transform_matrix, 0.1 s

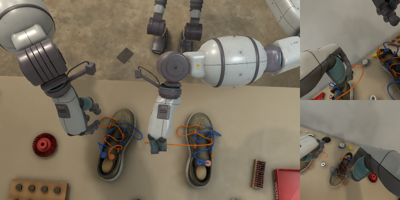R 845 -189 254, -23 25 -94, 97 5 -23, 3, tips 21 41 153, 24 75 155, 8 54 93. L 887 7 184, 44 8 -89, -90 1 -44, 0, tips 24 -48 133, 28 -64 136, 9 -56 78. Base. Camera 980 5 1023, -27 -6 -96, -16 99 -1
right matrix: 0.011 0.972 -0.234 0.845 0.966 0.050 0.252 -0.189 0.257 -0.229 -0.939 0.254; gripper: 0.003; thumb: 0.021 0.041 0.153; index: 0.024 0.075 0.155; middle: 0.008 0.054 0.093
left matrix: 0.026 -0.896 0.443 0.887 -0.996 0.012 0.083 0.007 -0.080 -0.443 -0.893 0.184; gripper: 0.000; thumb: 0.024 -0.048 0.133; index: 0.028 -0.064 0.136; middle: 0.009 -0.056 0.078
base: 0.000 0.000 0.000

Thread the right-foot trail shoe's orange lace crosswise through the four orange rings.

right matrix: 0.026 0.957 -0.290 0.852 0.968 0.048 0.247 -0.143 0.250 -0.287 -0.925 0.235; thumb: 0.021 0.042 0.153; index: 0.024 0.076 0.155
left matrix: 0.019 -0.881 0.474 0.889 -0.999 -0.001 0.038 0.032 -0.033 -0.474 -0.880 0.162; thumb: 0.025 -0.057 0.129; index: 0.030 -0.056 0.130; middle: 0.009 -0.056 0.079
